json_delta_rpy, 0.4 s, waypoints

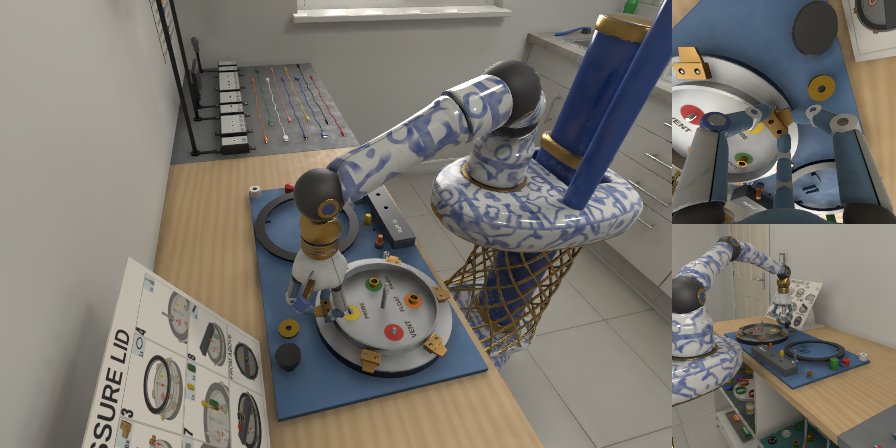R 583 281 78, 0 1 -100, 50 -87 0, 32, tips 0 -26 146, 16 10 144, -23 13 146. Base. Camera 675 701 639, -20 -74 -64, -97 25 3

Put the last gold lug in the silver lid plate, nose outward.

{"arm": {"position": {"x": 2.7, "y": -5.3, "z": -10.9}, "rotation": {"roll": 0.3, "pitch": 0.0, "yaw": -0.9}, "grip": 0.11, "thumb": {"thumb_x": 0.0, "thumb_y": 5.1, "thumb_z": -1.6}, "index": {"index_x": -0.1, "index_y": -0.1, "index_z": 0.0}, "middle": {"middle_x": 5.2, "middle_y": -7.3, "middle_z": -2.5}}}
